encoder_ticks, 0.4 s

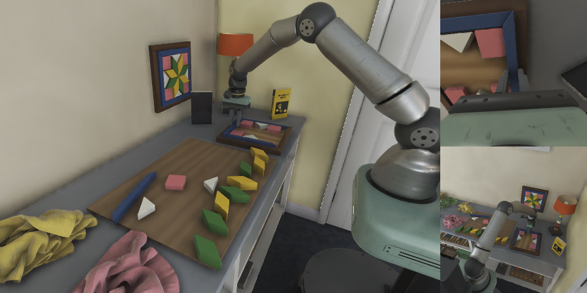R joints 9 49 -18 78 16 55 56, 622 -215 44, 0 0 -100, 100 5 0, 19. Torso joints 323. Base. Camera 246 720 446, 38 -80 -46, -90 -44 3
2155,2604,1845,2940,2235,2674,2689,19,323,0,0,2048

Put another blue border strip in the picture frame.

2157,2614,1847,2938,2237,2665,2687,13,323,0,0,2048
